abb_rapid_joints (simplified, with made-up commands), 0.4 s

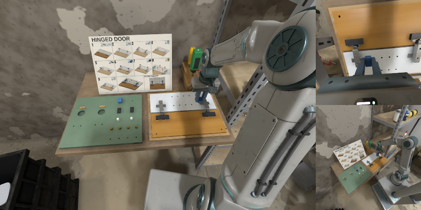R joints 13 17 20 114 -7 51 -3, 492 34 69, 0 1 -100, -23 97 1, 19. Torso joints 444. Base. Camera -1 162 587, 63 10 -77, 16 -99 0
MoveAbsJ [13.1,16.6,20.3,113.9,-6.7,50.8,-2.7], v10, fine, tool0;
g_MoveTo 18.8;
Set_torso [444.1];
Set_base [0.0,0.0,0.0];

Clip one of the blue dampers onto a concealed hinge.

MoveAbsJ [17.4,17.1,18.4,114.7,-6.7,49.4,-8.8], v150, fine, tool0;
g_MoveTo 0.3;
